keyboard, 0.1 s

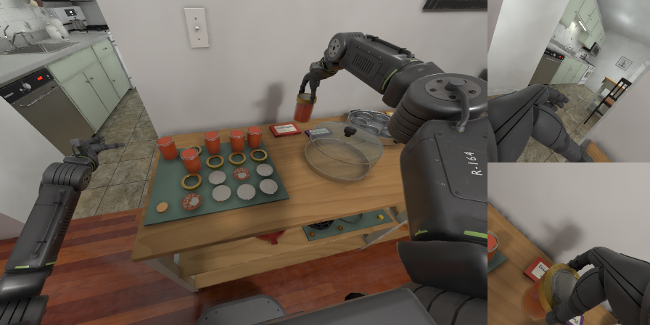R 246 270 632, 1 100 0, -23 0 97, 69, tips 13 -2 105, 19 80 107, 5 79 106, -9 36 47, -18 35 43. L -472 358 459, 34 29 89, 93 0 -36, 81, tips 12 11 103, 18 -89 104, 3 -90 106, -11 -90 102, -24 -88 86. Base. Head -11 45. Camera 1281, 0 71 70, 100 0 0

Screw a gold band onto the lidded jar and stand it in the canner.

R> x15
